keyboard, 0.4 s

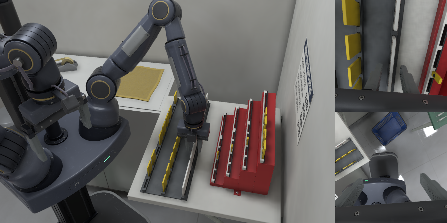R -251 502 496, 0 100 0, -64 0 -77, 110. L 46 926 837, 0 100 0, 97 0 -24, 34. Base. Camera 978, -4 66 75, 100 6 0

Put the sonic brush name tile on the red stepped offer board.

L> f1 x32
